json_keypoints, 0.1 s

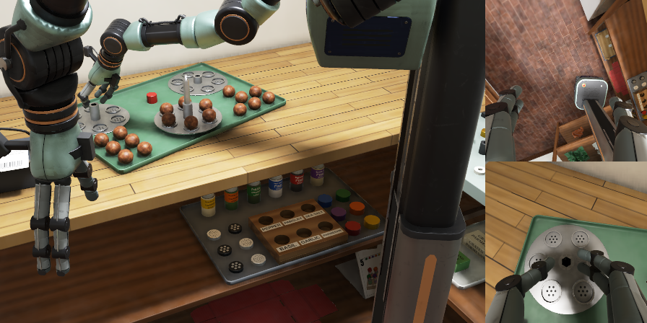R 679 -453 927, 46 -27 -85, -50 -86 0, 33, tips 0 -25 145, 12 25 147, -12 25 147. L 418 366 1153, 0 0 -100, 0 -100 0, 126, tips 0 75 145, 12 -74 147, -12 -74 147. Base. Camera 143 951 1620, 8 -85 -52, -100 -9 -1
{"right": {"points": [623.5, -421.0, 1028.7, 692.1, -430.3, 927.2, 665.5, -476.0, 927.2], "thumb": [0.0, -25.4, 145.5], "index": [11.5, 24.8, 146.8], "middle": [-11.5, 24.5, 146.8]}, "left": {"points": [418.3, 366.2, 1273.0, 418.1, 292.9, 1153.1, 418.1, 439.0, 1152.9], "thumb": [0.0, 75.1, 145.4], "index": [11.5, -74.1, 146.5], "middle": [-11.5, -74.1, 146.5]}, "base": [0.0, 0.0, 0.000]}

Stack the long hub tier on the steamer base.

{"right": {"points": [624.2, -419.9, 1010.2, 691.1, -432.4, 908.7, 668.1, -472.0, 908.8], "thumb": [0.0, -21.7, 145.0], "index": [11.5, 20.2, 146.3], "middle": [-11.5, 21.3, 146.3]}, "left": {"points": [418.8, 366.6, 1272.6, 418.7, 293.4, 1152.7, 418.7, 439.5, 1152.5]}}
